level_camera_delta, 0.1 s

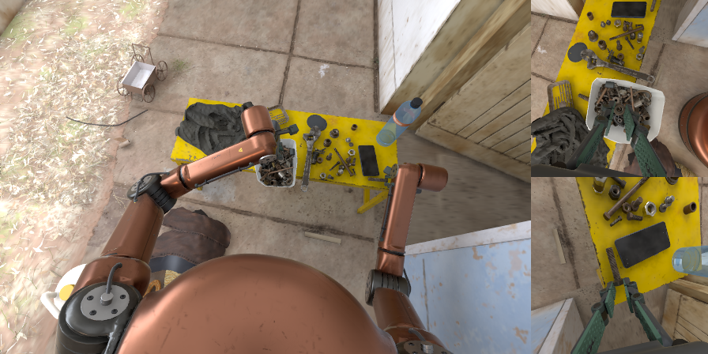R 499 946 352, 5 95 32, 9 -32 94, 20. L 49 815 412, 26 95 16, -9 19 -98, 21. Camera 1421, 0 93 36, 100 0 0

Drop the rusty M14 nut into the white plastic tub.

R499505500500500500481 L487530500517506514496
